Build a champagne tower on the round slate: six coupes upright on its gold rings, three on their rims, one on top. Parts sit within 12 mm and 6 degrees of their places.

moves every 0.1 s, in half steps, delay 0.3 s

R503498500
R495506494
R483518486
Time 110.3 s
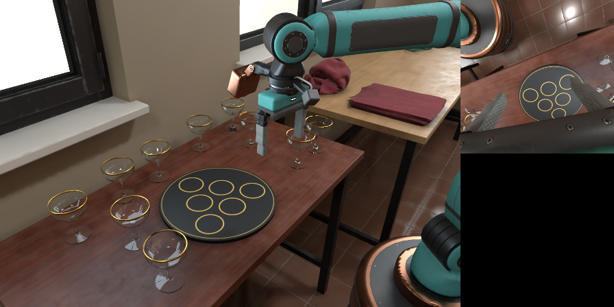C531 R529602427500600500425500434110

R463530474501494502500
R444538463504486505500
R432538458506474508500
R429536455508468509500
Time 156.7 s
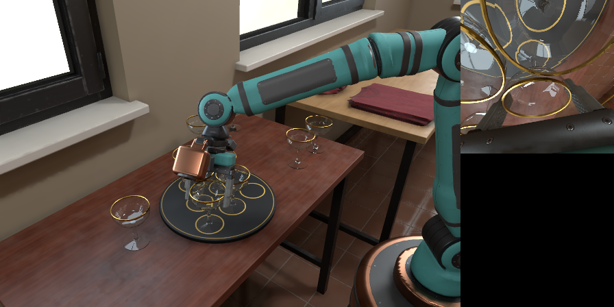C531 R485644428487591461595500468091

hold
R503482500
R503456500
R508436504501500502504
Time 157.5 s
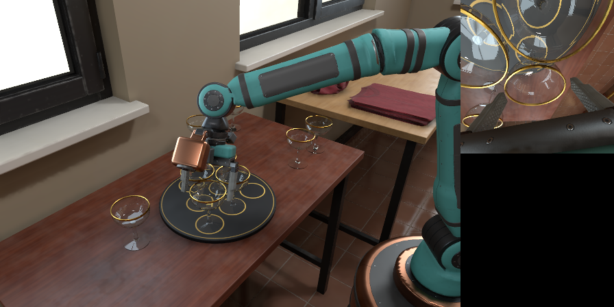C531 R486637428487591462595500468110

R583472579502530499500
R583488585503538497500
R579498583504544499500
R573502580504544499500
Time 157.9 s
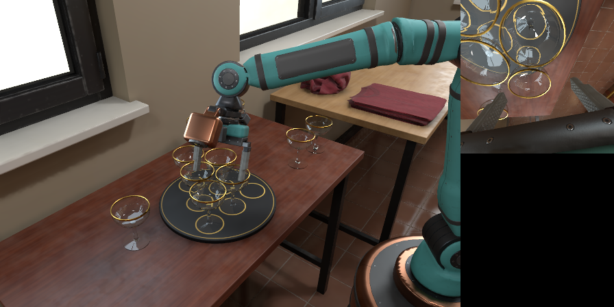C531 R494627437484591463592500461110

R569504575504546499500
R565504573505544496500
R563502570505544496500
R561500571503544497500
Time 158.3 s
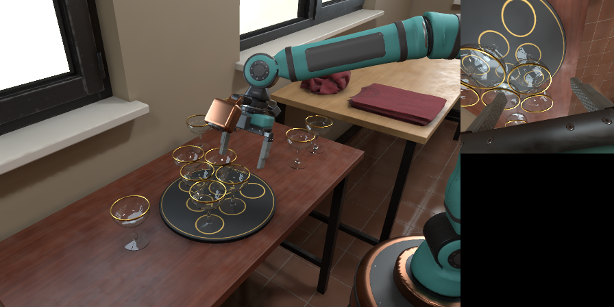C531 R510627454475592471576500435110

R563500570503544497500
R563498570503544497500
R563498567503544497500
R564496569502544496500
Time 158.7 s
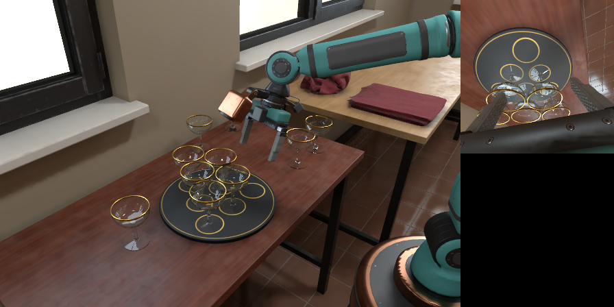C531 R521628467470593480555500416110

R564496572502546496500
R567496575503546495500
R569496575503544495500
R575498578502544496500
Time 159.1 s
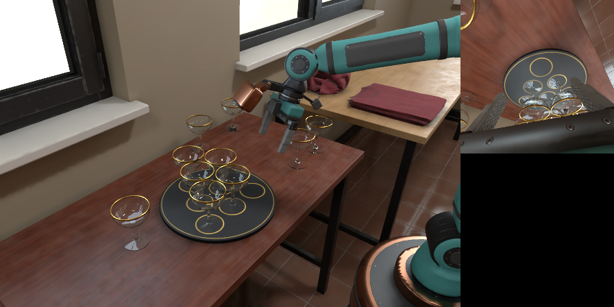C531 R532628480468594489529499404110

R580504585502544496500
R581512586502540496500
R577518581502534496500
R565522566502522499500
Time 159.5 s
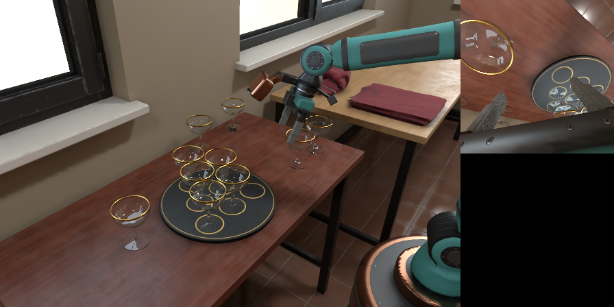C531 R543628492468595498504499400110

R549520550502512499500
R531514531
R516506516
hold
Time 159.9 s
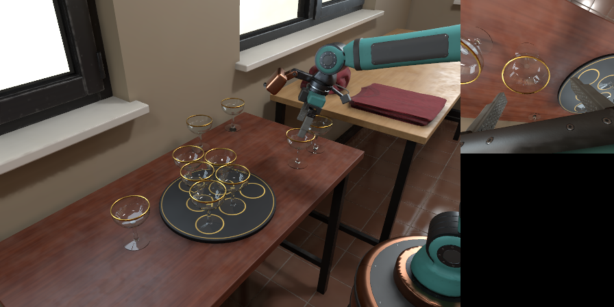C531 R556632506469595504485499401110

hold
hold
hold
hold
R500500497
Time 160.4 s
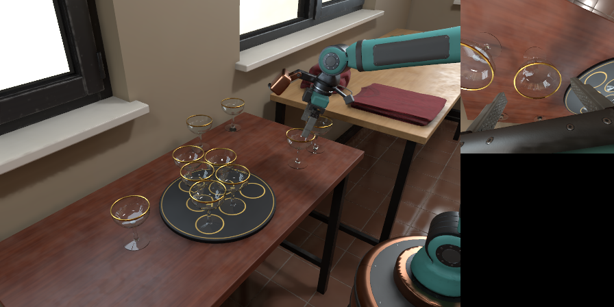C531 R559633509470595505484500401110

hold
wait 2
R494516499
R490536500
R483556501
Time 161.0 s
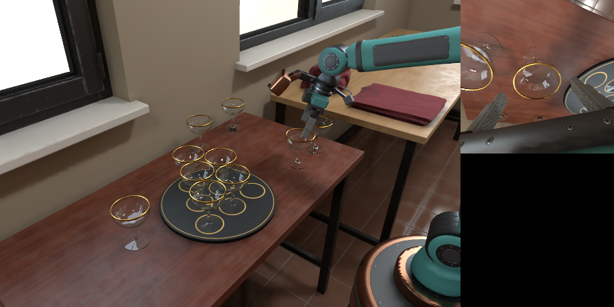C531 R559633509470595505484500401110

R481560502
R484552503
R490538500
R497516500
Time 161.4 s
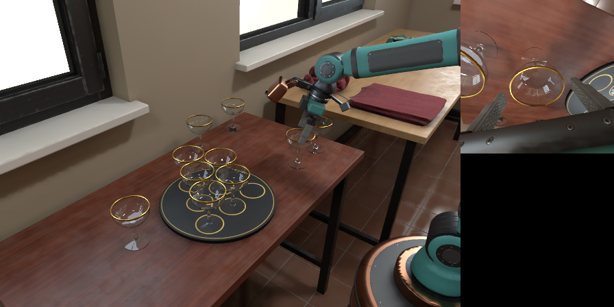C531 R556642509470595505484500401110

hold
hold
R502498499500500500475
hold
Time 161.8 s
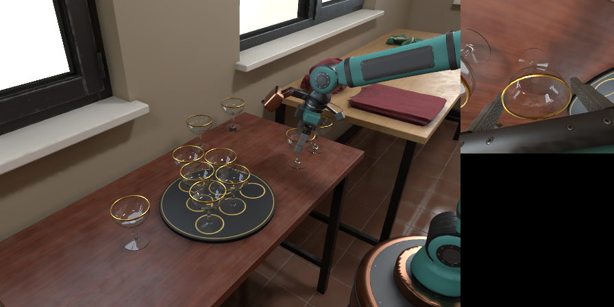C531 R555647510470595505484500401110

hold
hold
hold
R502498499500500500495
hold
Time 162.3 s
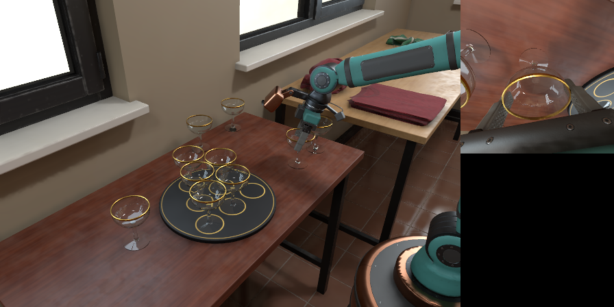C531 R555647510470595505484500401089

hold
R502476499
R499452498
R489430486
R473428470501496502500
R451440447501490502500
R434460430500482500500
R423478419500478500500
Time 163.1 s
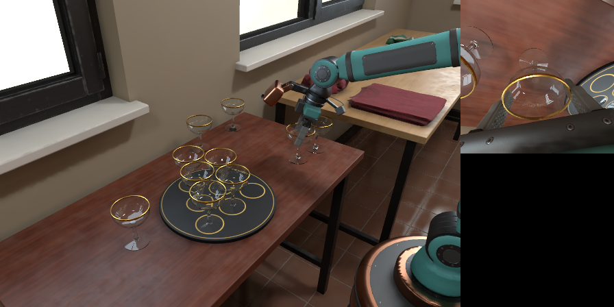C531 R554641509470595505484500401089

R422490414498474501500
R420494413498472501500
R422494414498470501500
R420494413498472501500
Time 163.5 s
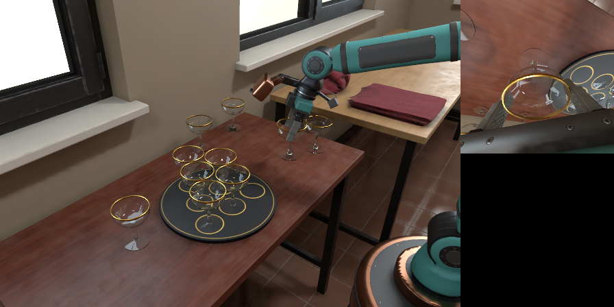C531 R541632496470595502495501400089

R422494414498474501500
R428500422498478501500
R438506434498482501500
R455516452
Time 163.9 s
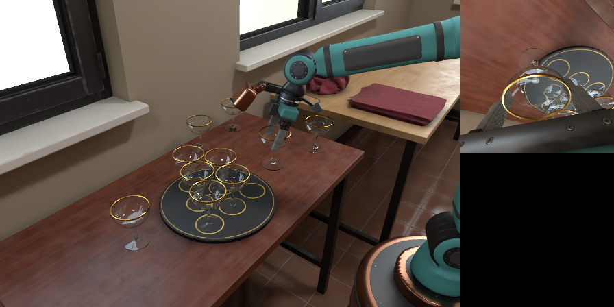C531 R529632482470595498511501401089

R471518467498494501500
R486514483
R496504493
R502496499500500500500
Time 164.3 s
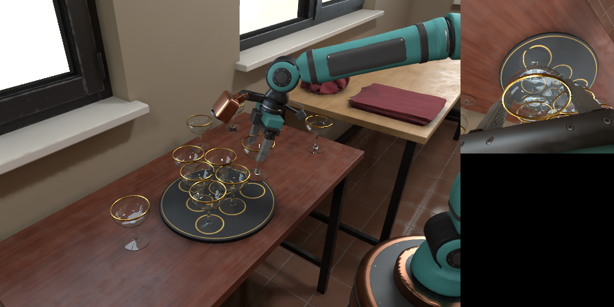C531 R516634469470595494522500402089

hold
hold
hold
hold
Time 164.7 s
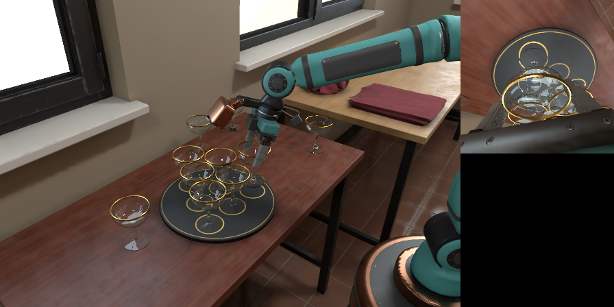C531 R515635467470595493523500403089

hold
hold
R504496502
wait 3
R503514497
R503530497
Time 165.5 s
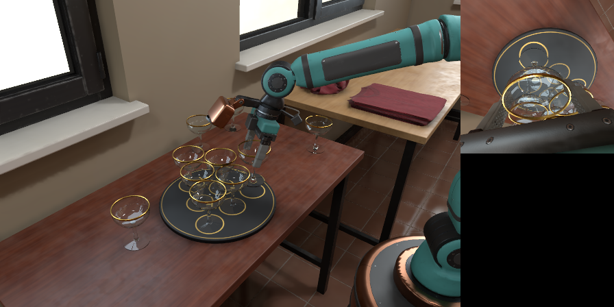C531 R515635468471595493523500403089

R503542497
R504538499
R503528500
R503516500
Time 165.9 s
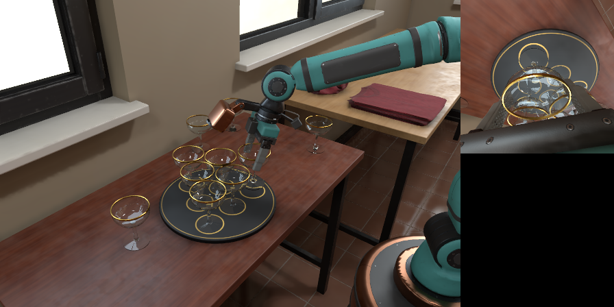C531 R515639467471595493523500403089

R503506500
hold
hold
R503500500500500500517
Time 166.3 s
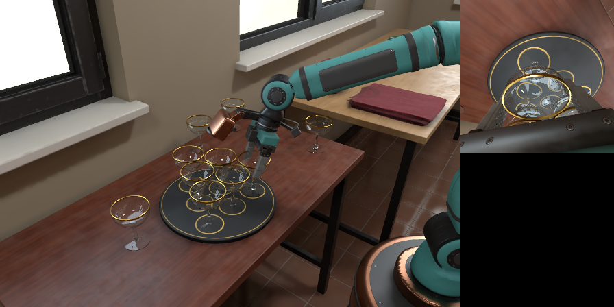C531 R515644467471595493523500403089

hold
hold
hold
R502482499
R502456499
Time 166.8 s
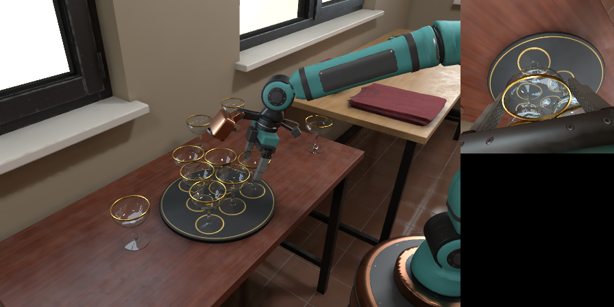C531 R515644468471595493523500403106

R505436503
R513432510
R528438524500502500504
R546444543500508500500
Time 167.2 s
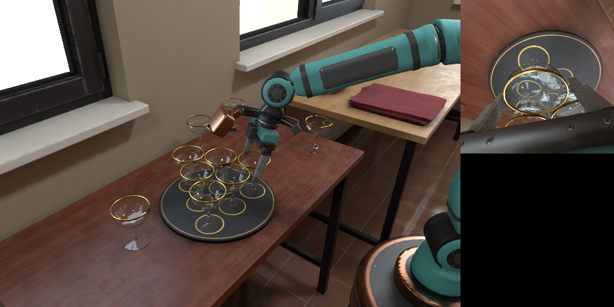C531 R515640467471595493523500403106

R565458563500516500500
R578478579500524500500
R587494587500532500500
R589504590502538499500
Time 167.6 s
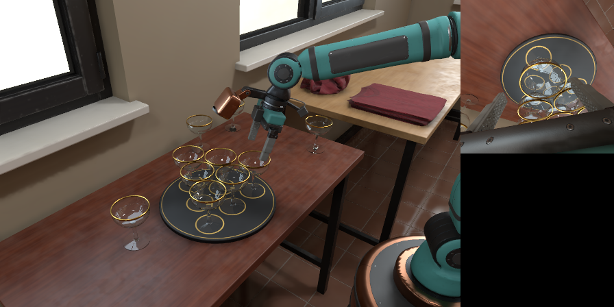C531 R522629475470595494519500402110

R592506590502540499500
R591504588502542499500
R588500588503542500500
R587496587503542500500
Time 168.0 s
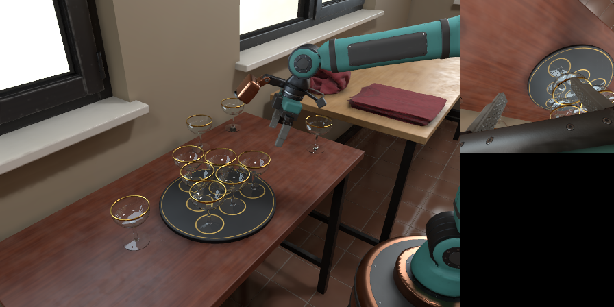C531 R537629491470595500497499400110

R587494587502542499500
R590494587502542499500
R589496590502542499500
R592500590502540499500
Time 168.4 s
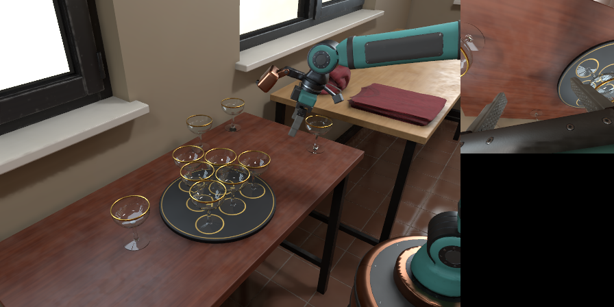C531 R553629507471595508471499404110

R587508587502534499500
R579518577502526499500
R564522562502518499500
R548522546
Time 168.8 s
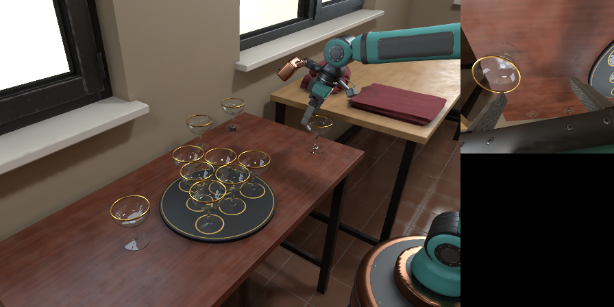C531 R569629523474595515448499415110

R530518527
R516510513
hold
hold
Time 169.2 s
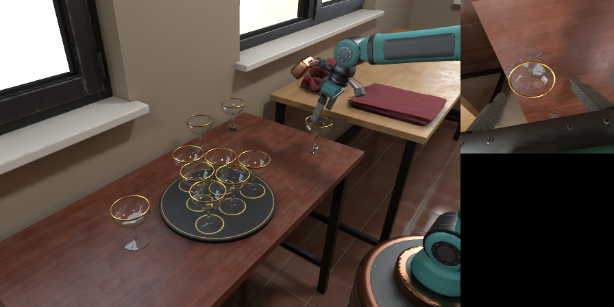C531 R578633532475595517441499419110

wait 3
R499498498
hold
hold
R500498497
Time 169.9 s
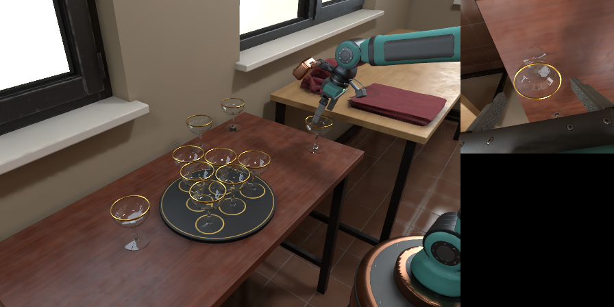C531 R579633533476595517442500419110

hold
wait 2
R497516503
R492536506
R488556510
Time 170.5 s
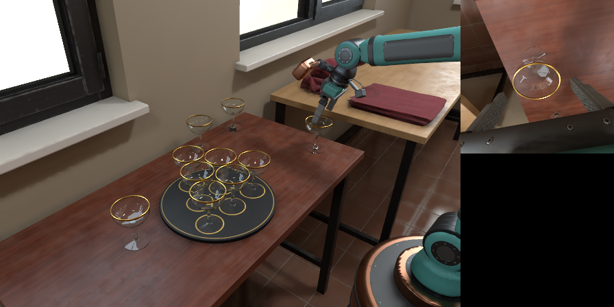C531 R578633533476595517442500419110

R486562511
R488554507
R491536505
R496518501
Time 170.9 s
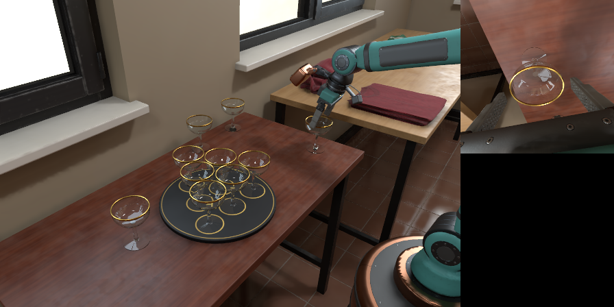C531 R576642535476595517442500419110

R500506500
hold
R502496499500500500475
hold
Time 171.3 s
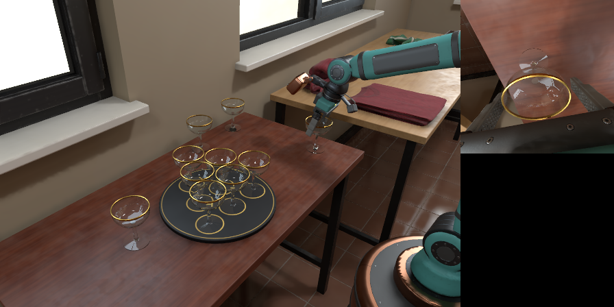C531 R575647535476595517442500419110

hold
hold
hold
R502498499500500500496
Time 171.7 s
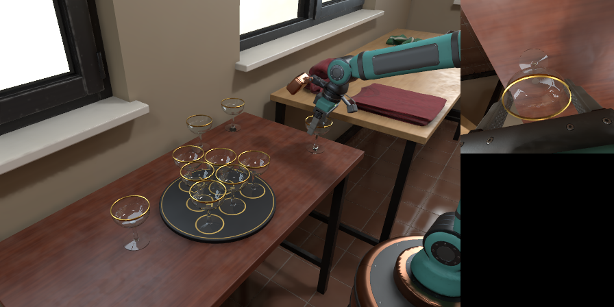C531 R575647535476595517442500419089

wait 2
R502474499
R499450496
R484430484
R469426469
R448428449500496500500
R433432434501494502500
R424440423501490502500
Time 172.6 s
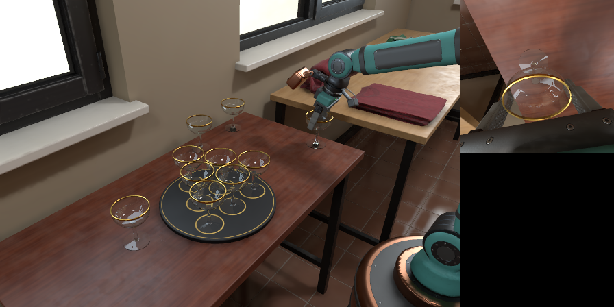C531 R574639534476595517442500419089

R421446420500486500500
R418450420498484501500
R417454418498482501500
R416456416498482501500
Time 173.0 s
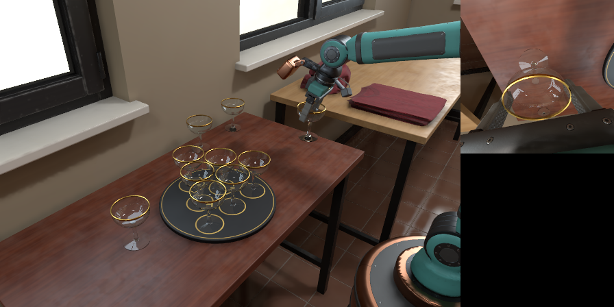C531 R561627522475595517445501417089

R417456418498482501500
R417456418498482501500
R419458417498480501500
R416458416500480500500
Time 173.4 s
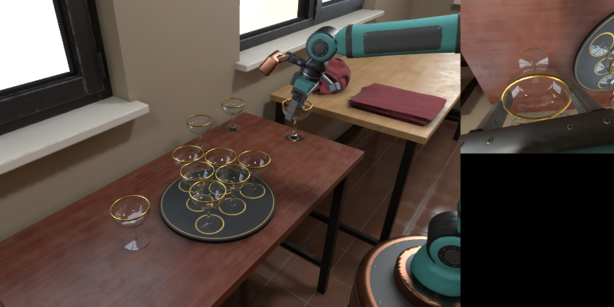C531 R546619507474595514454501411089

R416460416498482501500
R416462416498482501500
R416464416498482501500
R415468415500484500500
